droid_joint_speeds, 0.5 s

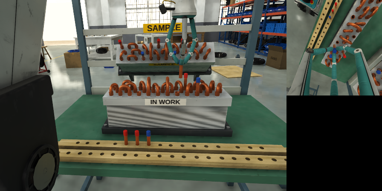R joints 73 53 -69 112 83 -100 57, 545 -257 279, -1 0 -100, 100 0 -1, 11, tips 0 -11 199, 11 6 199, -11 6 199. Torso joints 443. Base. Camera -121 -179 405, 93 9 -36, 8 -100 -3

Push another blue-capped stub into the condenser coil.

[-0.12, -0.04, -0.05, -0.06, -0.13, 0.12, -0.03, 1.00, 0.000, 0.000, 0.000, 0.000, 0.000, 0.000, 0.000, 0.000, 0.000, 0.000, 0.000, 0.000, 0.000]
